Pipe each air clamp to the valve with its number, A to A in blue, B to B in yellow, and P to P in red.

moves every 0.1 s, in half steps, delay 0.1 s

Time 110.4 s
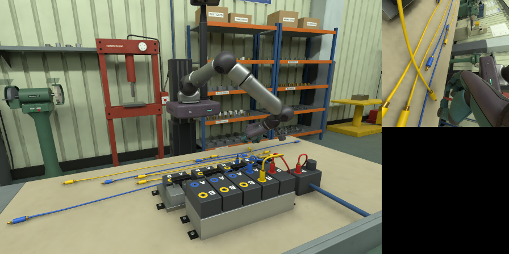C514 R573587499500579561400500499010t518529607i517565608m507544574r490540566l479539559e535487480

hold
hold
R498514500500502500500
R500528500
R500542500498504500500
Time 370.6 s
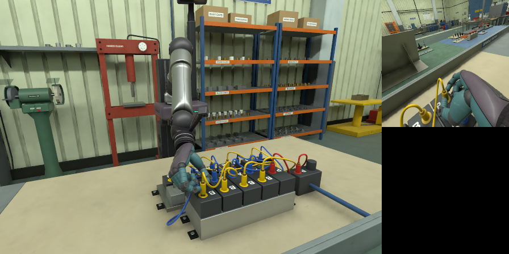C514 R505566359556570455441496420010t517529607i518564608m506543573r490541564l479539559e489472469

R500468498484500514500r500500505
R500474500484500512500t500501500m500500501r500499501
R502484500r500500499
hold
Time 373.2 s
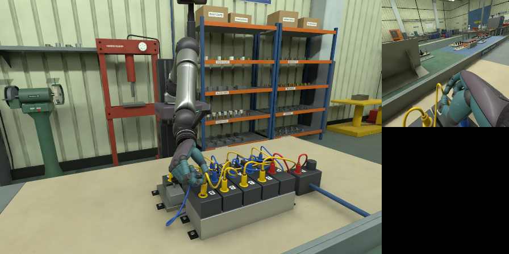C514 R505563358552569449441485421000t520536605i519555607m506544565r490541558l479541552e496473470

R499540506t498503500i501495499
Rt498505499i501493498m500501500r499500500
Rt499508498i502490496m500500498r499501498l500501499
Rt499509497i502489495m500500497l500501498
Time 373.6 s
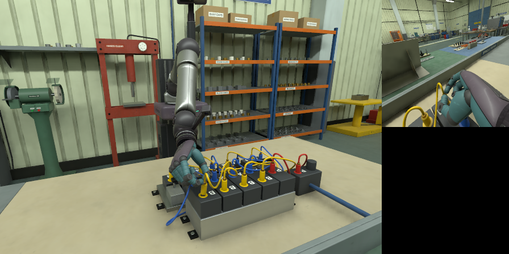C514 R505563358552568448441484421000t520536604i519556607m506544567r490541559l478540554e496474470

Rt498510497m500500497r500501498
R501534504m500501498r500501498
Rt496509498i494490495l500501499
Rt496508499
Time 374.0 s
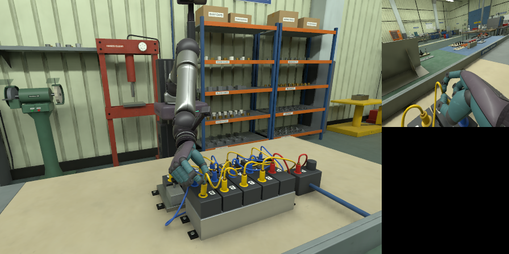C514 R505564358552568449441485421000t523538603i525556608m506545563r490543557l478542552e496474470

hold
hold
hold
R497540510t500507498m500500499r500500499e513520494
R496544512e513520494
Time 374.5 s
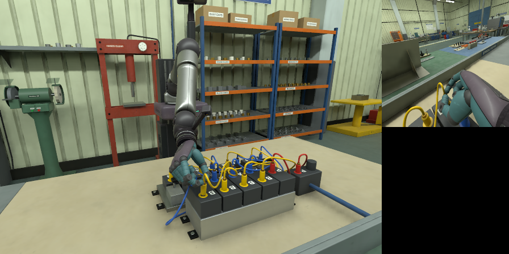C514 R505563358552568448441484421000t519537603i518557608m506545563r490543556l478542551e496474470

R496546514
R496548514
Rt499509498i502488495
hold
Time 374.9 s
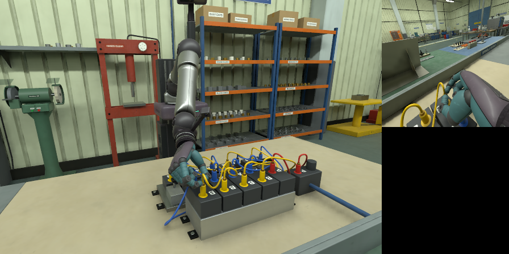C514 R505565358552568448441484421000t520537603i519557607m507545562r490543556l478542551e497474470

hold
Rt499509497
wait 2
R499524504t499508498i501489495m500500501r500500501l501499501
R502512500t498502500i500496498m500499505r500498503l501498503
R502502498t498495502i499505500m500497508r500499505l501498506
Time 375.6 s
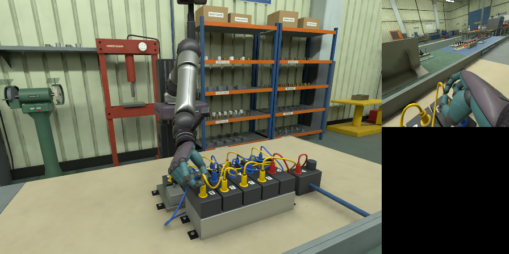C514 R504565359551569449441485421000t520537604i520557607m507545564r490542557l478541552e497474470

R502496498t498492504i499508501m500499507r500499505l501498507
R502492498t497491504i498509501m500500506r500499504l500499505
R498488502t497492504i498505501m500501505r500500502l500499503
R488474510t499496501i499501500r500500502
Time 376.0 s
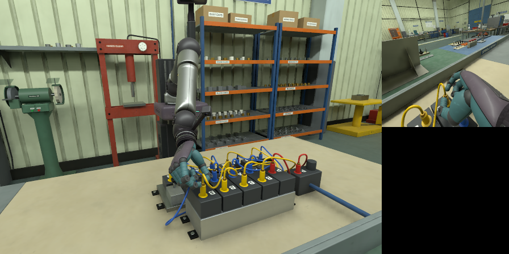C514 R505564358551570450441486420011t517529607i518565608m507543573r490541563l478539559e496473470

R475454520t500500499r500500502
R465428529r500500502
R460410534
R452408547t500501500r500499501
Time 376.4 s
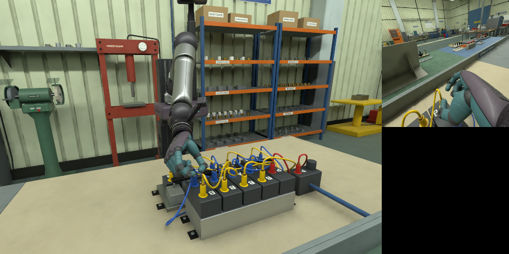C514 R499552362551569449441486421011t517528606i518565608m507544574r490541565l478539559e492464475

R444416564r500499501
R431436581
R425454594
R420468599e445440558
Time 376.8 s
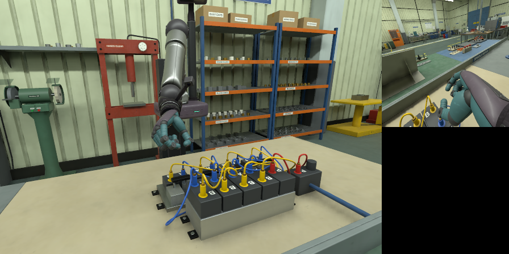C514 R490542374551570449441486421010t517529607i518565608m507544574r490540566l478539559e482450485

R416476603
R416478603
R415478605
R415478605
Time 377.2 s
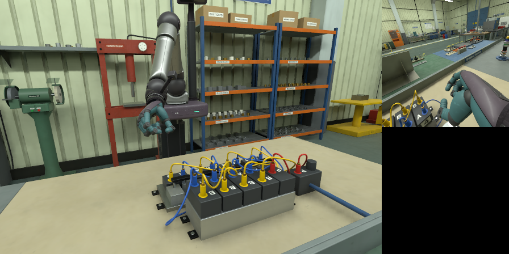C514 R476538390551570449441486421010t517529607i518565608m507544574r490540566l478539559e473441495

R418478603500498500500
R416480603
R418480601
R423480598
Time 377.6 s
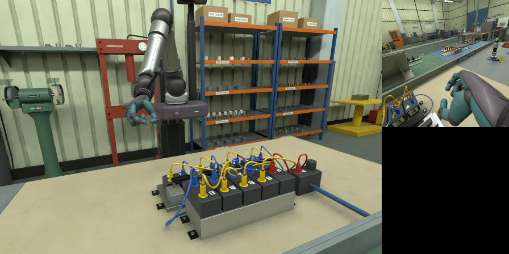C514 R462535407551570450441485420010t517529607i518565608m507544574r490540566l478539559e465435506

R430482589
R443486572
R457490554
R475494535
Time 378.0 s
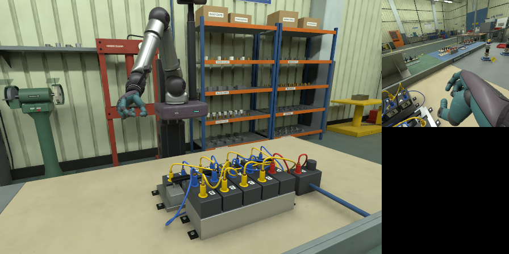C514 R451532420551570450441485420010t517529607i518565608m507544574r490540566l478539559e462431515

R487496516
hold
hold
hold
